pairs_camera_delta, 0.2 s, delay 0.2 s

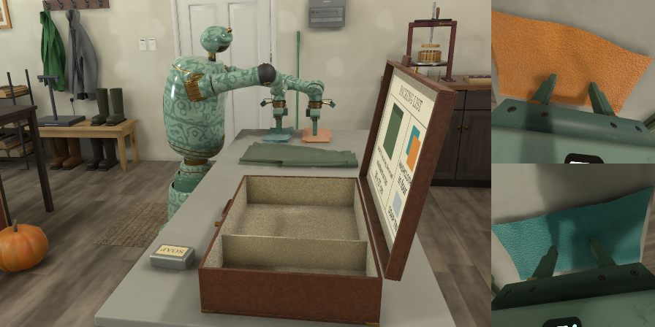R 171 -171 2160, 3 95 31, 18 -31 93, 60. L 345 -160 2105, 4 95 32, -17 32 -93, 60. Base. Camera 546, -4 -95 -31

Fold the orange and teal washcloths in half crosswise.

R: position x=+0 y=+14 z=+4 rotation rx=+0.1 ry=+0.2 rz=-0.1 | L: position x=+1 y=+14 z=+5 rotation rx=+0.0 ry=+0.0 rz=+0.0 | base forward=+0 left=+0 turn_left=+0.0
